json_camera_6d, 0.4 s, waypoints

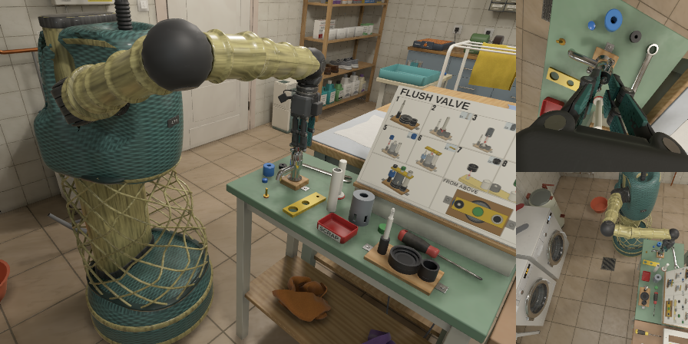R 136 -98 1067, -3 87 48, 62 -36 70, 17. Camera 587, 3 -87 -48
{"arm": {"position": [0.136, -0.098, 1.067], "rotation": [-0.784, -0.324, 0.530, 0.620, -0.362, 0.696], "gripper": 0.017}}

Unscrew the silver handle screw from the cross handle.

{"arm": {"position": [0.127, -0.096, 1.063], "rotation": [-0.053, -0.485, 0.873, 0.998, 0.002, 0.062], "gripper": 0.017}}
